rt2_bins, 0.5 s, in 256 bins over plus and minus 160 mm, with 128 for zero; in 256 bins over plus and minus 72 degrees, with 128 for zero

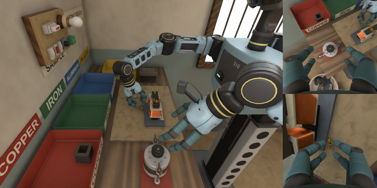R 496 -64 58, -35 -8 -93, 91 21 -36, 17, tips 19 -17 131, 19 17 131, -19 17 131, -19 -17 131. L 418 290 250, 45 -29 -85, -53 -85 1, 80, tips 19 48 131, 19 -48 131, -19 -48 131, -19 48 131. Base. Camera 535 562 564, -7 -81 -58, -100 5 4

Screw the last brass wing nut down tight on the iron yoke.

0 123 128 113 128 128 127 255 128 135 128 128 121 128 128 121 128 128 135 128 128 128 128 128 128 128 73 128 128 128 128 128 128 128 128 128 128 128 128 128 128 128
